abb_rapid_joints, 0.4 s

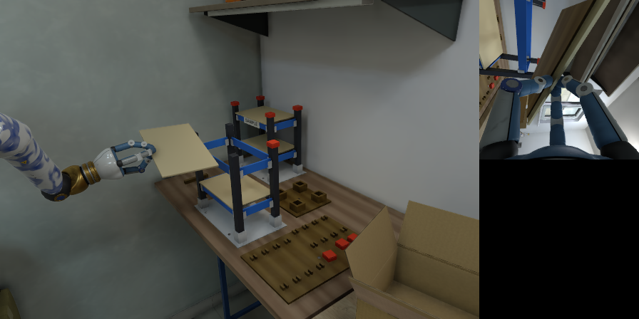R joints -21 38 28 112 42 -88 -18, 617 279 320, 98 -8 18, -19 -28 94, 5, tips 0 -20 142, 5 -4 145, -5 -4 146. Torso joints 574. Base. Camera 380 -609 649, 47 79 -40, 84 -53 -7
MoveAbsJ [-21.4,37.8,28.2,111.6,41.6,-87.6,-18.4], vmax, fine, tool0;
g_MoveTo 5.2;
Set_thumb [0.0,-19.6,142.3];
Set_index [4.6,-3.9,145.5];
Set_middle [-4.6,-4.0,145.8];
Set_torso [574.0];
Set_base [0.0,0.0,0.0];

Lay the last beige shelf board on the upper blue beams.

MoveAbsJ [-21.4,37.7,28.2,111.7,41.0,-87.5,-18.0], vmax, fine, tool0;
g_MoveTo 32.0;
Set_thumb [0.0,-1.4,132.8];
Set_index [-30.5,-17.3,113.2];
Set_middle [31.2,-17.9,113.3];
Set_base [-0.1,0.0,0.0];
